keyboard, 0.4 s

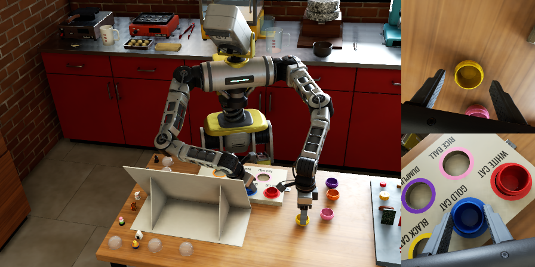R 110 1148 1355, 37 85 38, 71 0 -70, 47. L 290 1146 1187, 0 100 0, 16 0 99, 69. Base. Camera 2034, -4 55 84, 100 7 0

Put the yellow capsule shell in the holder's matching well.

R> f5 x10 L> f18 w1 j1 x4
